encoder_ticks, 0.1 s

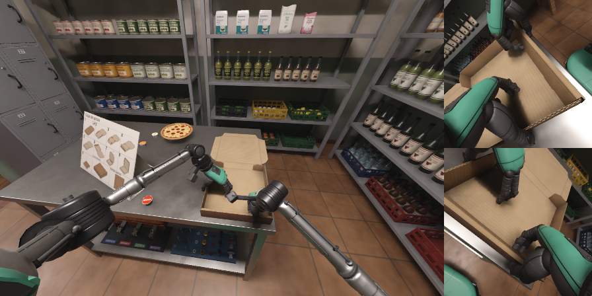R joints 21 25 -44 113 16 -91 44, 396 -69 878, -23 -2 -97, 97 8 -23, 24, tips 16 30 123, 24 69 125, 7 69 125, -10 41 63, -21 40 57. L joints 49 28 -55 76 74 -74 -56, 493 90 875, 0 16 -99, -2 99 16, 86, tips 15 5 124, 24 -98 125, 6 -94 125, -10 -40 65, -21 -40 58. Torso joints 347. Base. Head 7 35. Camera 102 11 1418, 79 10 -61, 12 -99 0
2283,2334,1553,3338,2225,1016,2545,24,16,30,123,24,69,125,7,69,125,-10,41,63,-21,40,57,2610,2366,1418,2913,2893,1203,1414,86,15,5,124,24,-98,125,6,-94,125,-10,-40,65,-21,-40,58,347,0,0,2048,2126,2452

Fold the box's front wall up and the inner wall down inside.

2277,2338,1551,3339,2225,1023,2544,21,16,32,123,24,66,125,6,67,124,-10,41,62,-21,40,57,2611,2360,1407,2905,2877,1203,1419,85,15,3,125,24,-96,126,6,-95,125,-10,-40,64,-21,-40,58,346,0,0,2048,2126,2451
